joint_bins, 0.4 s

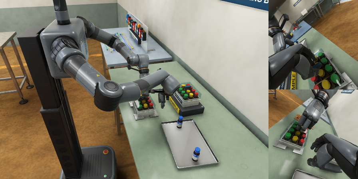R joints 47 61 -58 99 101 -54 -48, 549 -156 133, -1 0 -100, 13 99 0, 34, tips 17 22 124, 26 72 125, 6 72 125, -13 40 66. L joints 44 41 -64 113 65 -53 -12, 455 -45 124, -2 -2 -100, -12 99 -1, 29, tips 16 -23 123, 25 -68 124, 6 -68 124, -13 -41 61. Torso joints 806. Base. Camera 298 -980 797, 9 83 -56, 99 -11 -1

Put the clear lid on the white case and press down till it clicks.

128 128 128 128 128 128 128 89 128 128 128 128 128 128 128 128 128 128 128 128 111 154 140 184 84 112 200 122 128 129 128 128 125 128 128 125 128 128 128 131 128 128 128 128
